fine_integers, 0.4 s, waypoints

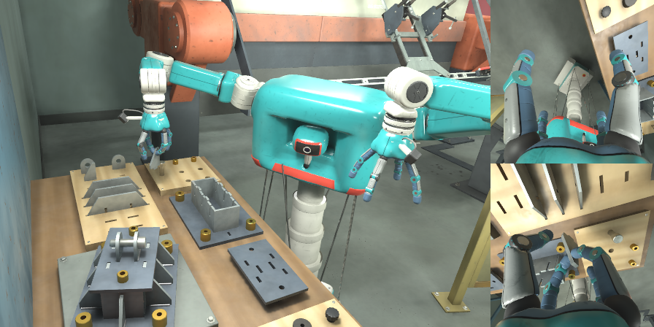R 418 -363 139, 0 0 -100, -100 5 0, 76, tips 0 -45 123, 7 0 120, 0 45 123, -8 0 121. L 419 287 242, 1 0 -100, 98 -22 0, 126, tips 0 73 123, 73 0 123, 0 -73 123, -73 0 123. Base. Camera 1209 378 616, -79 -43 -43, -51 86 7
41766,-36305,13888,21620,-22772,-27,7591,0,-4462,12281,671,0,12030,0,4469,12325,-803,0,12087,41936,28749,24205,24501,19646,89,12610,0,7272,12312,7280,0,12308,0,-7279,12309,-7280,0,12308,0,0,0

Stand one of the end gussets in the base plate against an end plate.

43043,-26905,15741,24323,-19966,-45,7613,0,-4476,12280,-380,0,11415,0,4482,12283,256,0,11476,41939,28743,24202,24496,19643,88,12610,0,7273,12311,7280,0,12308,0,-7279,12309,-7280,0,12308,25,0,-2
